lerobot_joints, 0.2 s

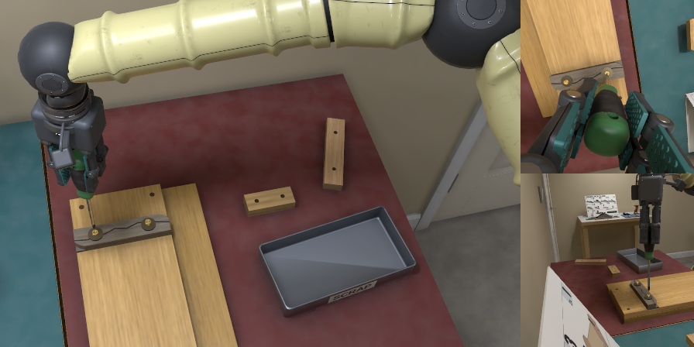R joints 118 8 57 74 -54 -73 -74, 846 95 248, 0 0 -100, 80 60 1, 31. Torso joints 662. Base. Camera 274 316 1099, 39 -41 -82, -64 -77 8
{"j1.pos": 118.0, "j2.pos": 7.5, "j3.pos": 57.1, "j4.pos": 74.1, "j5.pos": -54.1, "j6.pos": -73.2, "j7.pos": -73.9, "grip.pos": 28, "t1.pos": 661.9, "forward.pos": 0.0, "left.pos": 0.0, "turn_left.pos": 0.0}

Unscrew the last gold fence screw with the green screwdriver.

{"j1.pos": 120.2, "j2.pos": 5.9, "j3.pos": 52.9, "j4.pos": 73.9, "j5.pos": -49.8, "j6.pos": -71.1, "j7.pos": -48.9, "grip.pos": 0, "t1.pos": 661.7, "forward.pos": 0.0, "left.pos": 0.0, "turn_left.pos": 0.0}
